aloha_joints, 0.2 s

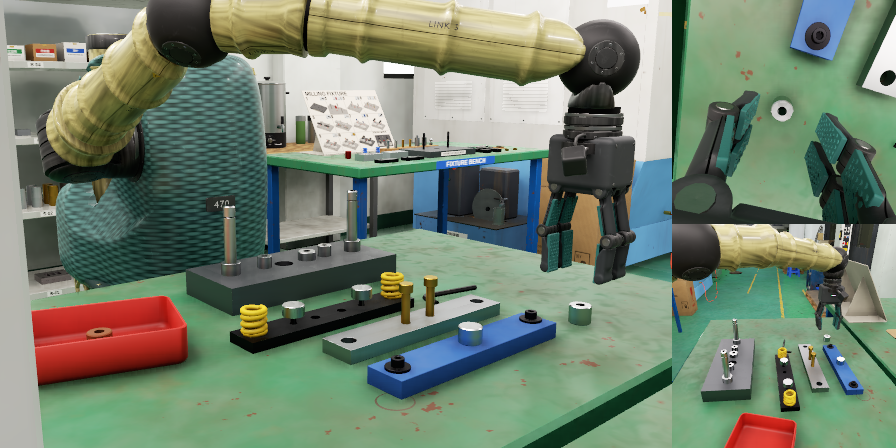R joints 113 1 61 56 -55 -81 -48, 910 121 925, 0 0 -100, -100 -7 0, 56. Torso joints 477. Base. Camera 1379 -571 1125, -80 57 -19, 58 81 0
[1.967, 0.022, 1.059, 0.977, -0.957, -1.421, -0.840, 0.50, 0.477, 0.000, 0.000, 0.000]

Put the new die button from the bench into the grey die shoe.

[1.970, 0.022, 1.056, 0.984, -0.963, -1.417, -0.836, 0.50, 0.476, 0.000, 0.000, 0.000]
